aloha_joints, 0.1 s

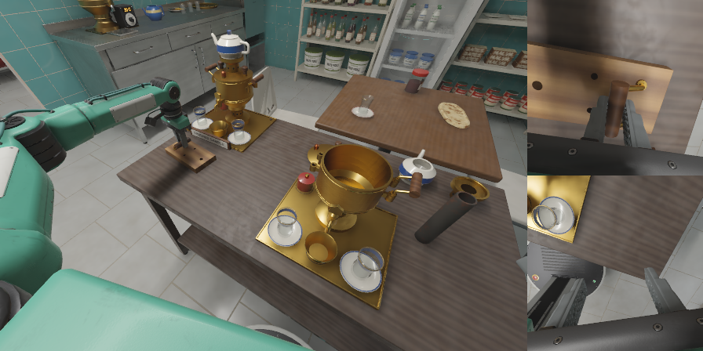R joints 139 76 -107 138 -61 102 48, 334 -324 1001, 0 0 -100, 25 -97 0, 70. L joints 84 54 -90 66 88 -85 -10, 688 501 774, 0 0 -100, 39 92 0, 19. Torso joints 485. Base. Head 15 46. Camera 132 21 1277, 67 18 -72, 26 -96 0
[1.470, 0.939, -1.564, 1.159, 1.541, -1.478, -0.178, 0.17, 2.419, 1.335, -1.873, 2.403, -1.058, 1.779, 0.835, 0.64, 0.485, 0.000, 0.000, 0.000, 0.266, 0.800]

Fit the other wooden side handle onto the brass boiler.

[1.472, 0.940, -1.563, 1.160, 1.538, -1.479, -0.179, 0.07, 2.419, 1.335, -1.873, 2.403, -1.058, 1.779, 0.835, 0.64, 0.485, 0.000, 0.000, 0.000, 0.266, 0.800]
